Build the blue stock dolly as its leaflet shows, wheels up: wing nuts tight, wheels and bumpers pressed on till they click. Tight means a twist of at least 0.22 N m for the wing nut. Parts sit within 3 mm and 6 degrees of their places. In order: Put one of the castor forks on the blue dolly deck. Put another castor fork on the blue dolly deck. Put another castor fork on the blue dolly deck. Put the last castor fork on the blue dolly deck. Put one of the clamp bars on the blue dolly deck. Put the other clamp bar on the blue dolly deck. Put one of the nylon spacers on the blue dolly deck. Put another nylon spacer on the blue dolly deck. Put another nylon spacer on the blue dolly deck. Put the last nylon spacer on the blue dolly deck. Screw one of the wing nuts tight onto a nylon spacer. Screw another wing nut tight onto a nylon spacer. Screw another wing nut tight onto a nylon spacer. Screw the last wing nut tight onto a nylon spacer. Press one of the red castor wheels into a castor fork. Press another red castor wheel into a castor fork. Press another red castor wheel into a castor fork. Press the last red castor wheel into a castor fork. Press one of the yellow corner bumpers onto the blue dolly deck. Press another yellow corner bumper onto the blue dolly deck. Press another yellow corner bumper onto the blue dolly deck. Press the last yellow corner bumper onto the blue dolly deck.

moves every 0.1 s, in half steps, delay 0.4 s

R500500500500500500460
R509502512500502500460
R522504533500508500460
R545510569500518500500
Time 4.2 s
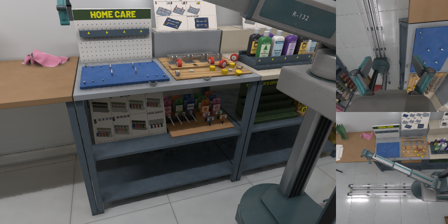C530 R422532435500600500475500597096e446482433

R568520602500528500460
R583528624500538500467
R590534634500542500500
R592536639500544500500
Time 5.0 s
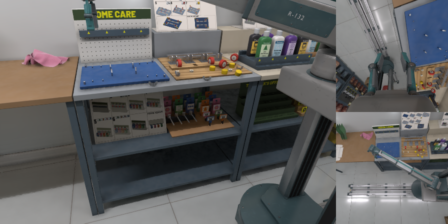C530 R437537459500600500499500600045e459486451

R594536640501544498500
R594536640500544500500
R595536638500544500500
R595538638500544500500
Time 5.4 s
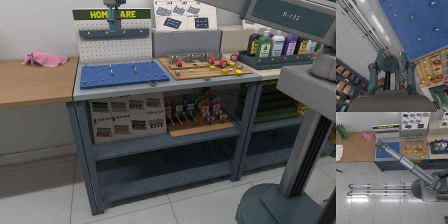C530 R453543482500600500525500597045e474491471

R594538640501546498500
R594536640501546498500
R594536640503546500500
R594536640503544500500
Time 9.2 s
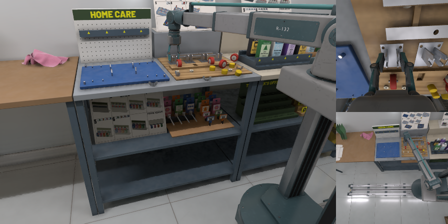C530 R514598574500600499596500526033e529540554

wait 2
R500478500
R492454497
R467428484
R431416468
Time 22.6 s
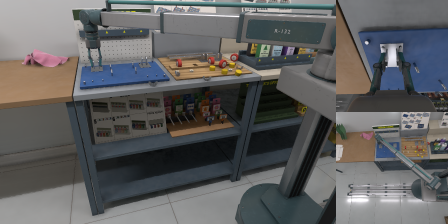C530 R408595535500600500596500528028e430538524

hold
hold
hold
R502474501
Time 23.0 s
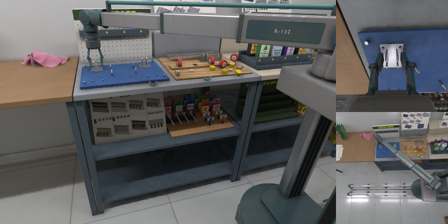C530 R408596535500600500596500528043e430538524

R508446503
R537416511
R571404523500500500505
R611422537
R638448545
R654478550500500500496
R660490552
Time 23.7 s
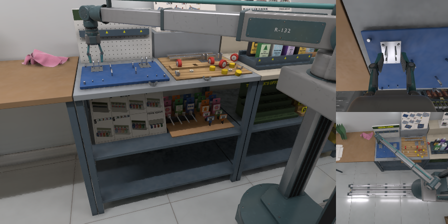C530 R410589536500600500596500528043e432532524

R662496553
R660498552500500500507
R660500552
R662502553
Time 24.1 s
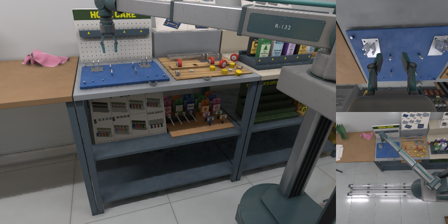C530 R430578543500600500596500528048e452523529

R662502553
R662500553
R662500553
R662500553501502498500
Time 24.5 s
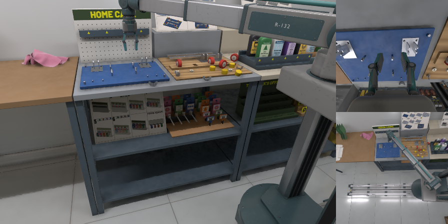C530 R457578552499600500596501528045e477522536

R660500552
R660500552
R661500550
R663500552
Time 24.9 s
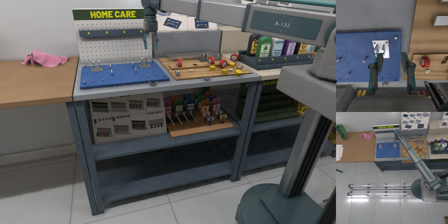C530 R484578561499600500596501528045e502522544

R662500553
R662500553
R662502553
R658508551
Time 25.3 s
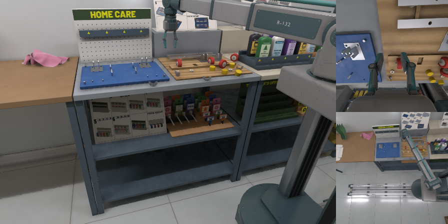C530 R511578570499600500596500527045e527522550

R648520548
R627534542
R587544528
R549546516
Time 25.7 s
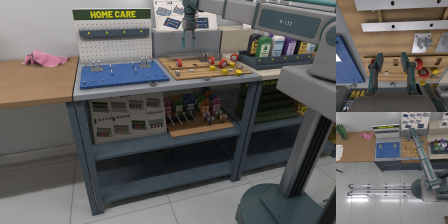C530 R538578579499600500596500527045e551523557

R518536506
R506524502
hold
hold
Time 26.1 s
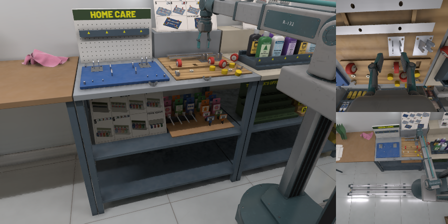C530 R560583586499600500596501527045e570527563

hold
R498520499
R497540500498502499500
R499554502
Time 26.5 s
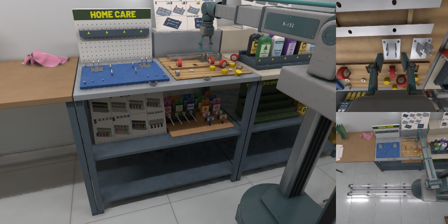C530 R562587587500600500596500527045e572531564

R499552502
R500538500500500500500
R501522498
hold
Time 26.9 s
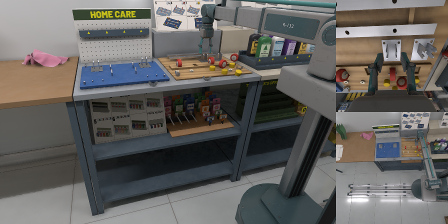C530 R562591587500600500596500527045e572533564

hold
R500502500
R500502500500500500460
R500500500500500500460
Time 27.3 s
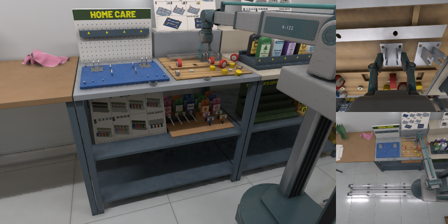C530 R562597587500600500596500527045e572539564

R500500500500500500460
hold
R500500500500500500463
hold
hold
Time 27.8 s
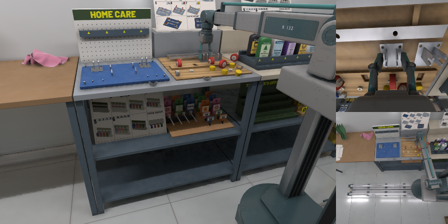C530 R562598587500600500596500527045e572540564

hold
hold
hold
R498472499500490500500
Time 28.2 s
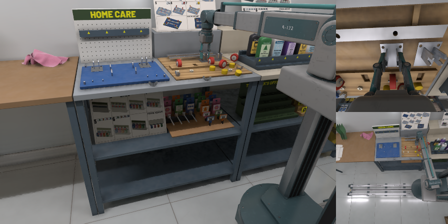C530 R562598587500600500596500527028e572540564

R491444493500476500500
R465418467500442500500
R434412435500408500500
R406434409500382500500
R389460392500372500500
R381482386499368502500
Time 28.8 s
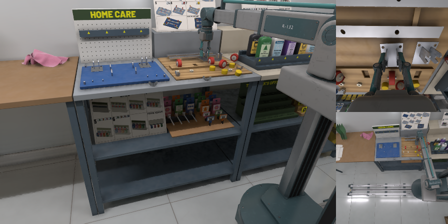C530 R561593586500600500594500534028e572537564

R378492384499366502500
R378496384499366502500
R379498382500366500500
R379500382500366500500
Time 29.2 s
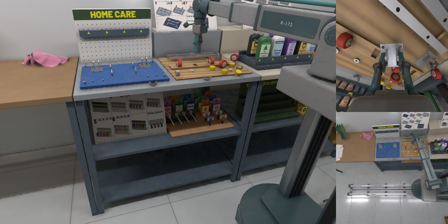C530 R546582571500600500554499584028e561527552

R379500382500366500500
R378500384499366502500
R378498384499366502500
R378500384499366502500
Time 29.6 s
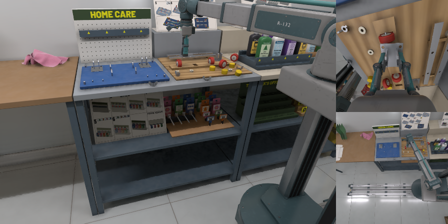C530 R526582552500600500479500598028e544526534

R378502384500366500500
R384514389500374500500
R397526401500386500500
R429538429499416502500
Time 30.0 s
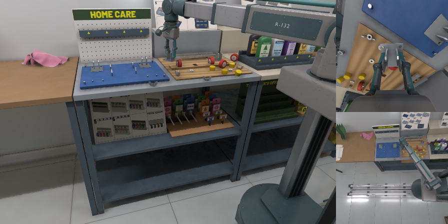C530 R506582532500600500417500555028e526526517

R458544459499448502500
R484536482499474502500
R494522495500490500500
hold
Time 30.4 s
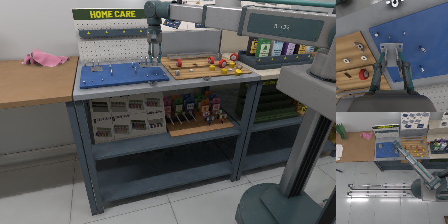C530 R487585514500600501401500488028e509528501

R500504500
hold
hold
hold
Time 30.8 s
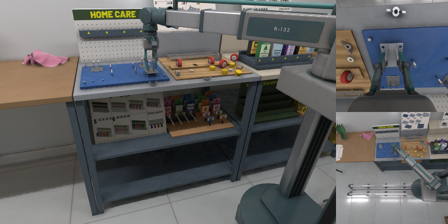C530 R483590511500600500404500472028e505533497

hold
R500504500
R502508501
R502512501
R501512498
R501512498
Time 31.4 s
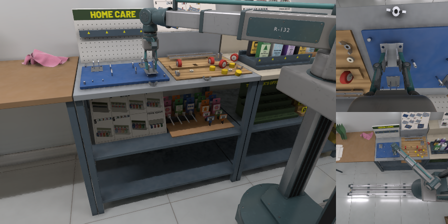C530 R483591511500600500404500472028e504534497

R500512500
R500514500
R500512500
R500508500
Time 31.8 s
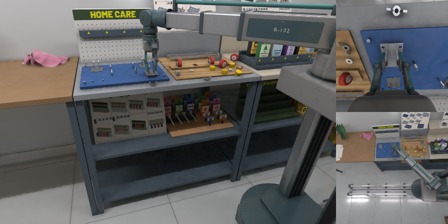C530 R484593511500600500404500472028e505535497

hold
hold
hold
R500502500500500500515
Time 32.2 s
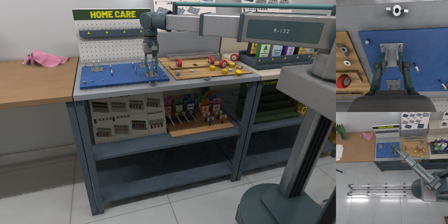C530 R484595511500600500404500472028e505537497

hold
hold
hold
hold
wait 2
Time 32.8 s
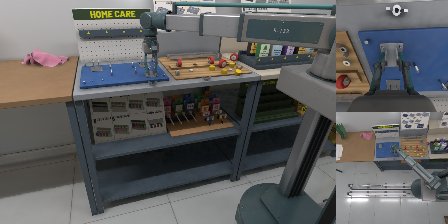C530 R484595511500600500404500472032e505538497

hold
R500476500500502500500
R505448504500508500500
R528418522500532500500
R558406546500558500505
R591422572500584500500
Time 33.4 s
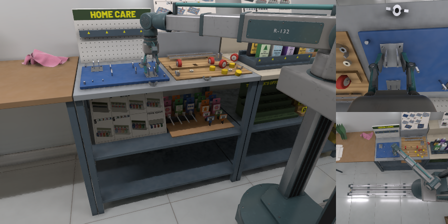C530 R484595511500600500404500472043e505538497

R613450589500600500500
R625476600498608499500
R629492604498612499497
R631496605500612500500
